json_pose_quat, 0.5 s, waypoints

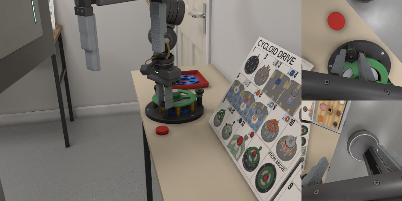R 394 -203 378, 0 0 -100, -66 -76 0, 110. L 394 339 67, 0 0 -100, -70 71 0, 26. Base. Camera 491 -701 511, -12 91 -38, 99 11 -5
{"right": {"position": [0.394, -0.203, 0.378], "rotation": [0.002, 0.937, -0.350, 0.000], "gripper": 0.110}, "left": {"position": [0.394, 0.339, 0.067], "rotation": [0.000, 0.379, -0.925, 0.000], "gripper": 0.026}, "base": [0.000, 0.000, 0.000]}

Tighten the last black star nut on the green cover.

{"right": {"position": [0.395, -0.204, 0.378]}, "left": {"position": [0.394, 0.337, 0.067], "rotation": [0.000, 0.279, -0.960, -0.001], "gripper": 0.000}}
